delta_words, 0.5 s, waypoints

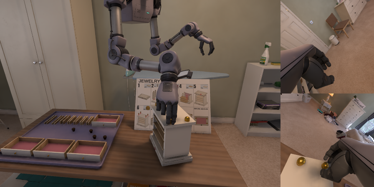R 111 298 528, 0 100 1, -18 0 -98, 25, tips 15 27 124, 22 67 125, 5 67 125, -11 40 65, -27 38 59. L 490 138 1206, 12 99 0, -82 10 56, 25, tips 15 -27 124, 22 -67 125, 5 -66 125, -13 -67 122, -32 -68 110. Base. Camera 1329, -1 35 94, 100 2 0

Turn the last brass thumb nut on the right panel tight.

R left 2 away 1 ccw 59 tipright 1t500500500i500500500m500500500r500500500l500500500 L right 0 tipaway 0 open 1t500500500i500500501m500500500r500500500l500500500 B500500500
